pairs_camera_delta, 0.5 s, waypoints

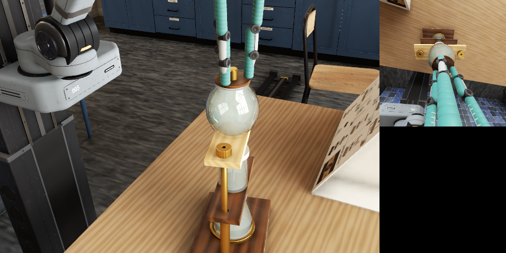R 69 -91 644, 5 85 52, 49 43 -76, 36. Camera 638, -6 -85 -52

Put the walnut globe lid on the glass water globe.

position x=-22 y=-35 z=+2 rotation rx=-3.8 ry=+1.6 rz=-2.3 grip=+34
